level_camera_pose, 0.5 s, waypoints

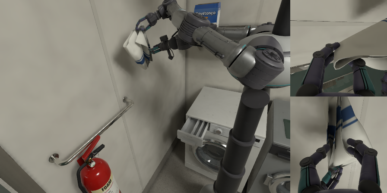R 10 216 746, -74 27 61, -59 17 -79, 26, tips 0 -19 96, 8 18 97, -8 18 97. L -50 122 784, -91 41 3, 41 91 -2, 0, tips 0 2 96, 8 -3 98, -8 -2 97. Camera 1803, -7 54 84, 99 13 0
R502554437426527561441517421026t500500500i500500500m500500500 L487531446409541503541591498000t500500500i500500500m500500500

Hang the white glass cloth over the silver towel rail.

R499555437426528561441517421026 L487530446t500469467i500530475m500527479
